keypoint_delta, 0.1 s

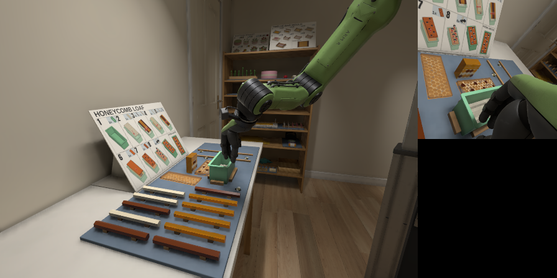R 68 210 593, 2 100 4, -32 -3 95, 18, tips 15 30 124, 23 64 126, 6 63 125, -10 41 66. Base. Camera 330, 0 25 97, 100 1 0

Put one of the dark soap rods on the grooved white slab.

R509511483479499481492502493t500498500i500501500m500501500r500500500 B500500500
